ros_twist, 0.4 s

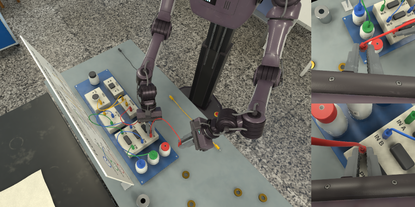R 612 -5 77, 42 36 -83, 65 -76 0, 11. L 639 162 231, 41 -48 -78, -76 -65 0, 12. Base. Camera 968 248 1046, -44 -28 -85, -55 83 1

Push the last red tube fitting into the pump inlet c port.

right_twist: {linear: {x: -0.004, y: -0.003, z: 0.007}, angular: {x: 0.00, y: 0.00, z: 0.00}}
right_gripper: {position: 0.026}
left_twist: {linear: {x: -0.001, y: -0.012, z: -0.009}, angular: {x: 0.00, y: 0.00, z: 0.00}}
left_gripper: {position: 0.000}
cmd_vel: {linear: {x: 0.000, y: 0.000}, angular: {z: 0.000}}
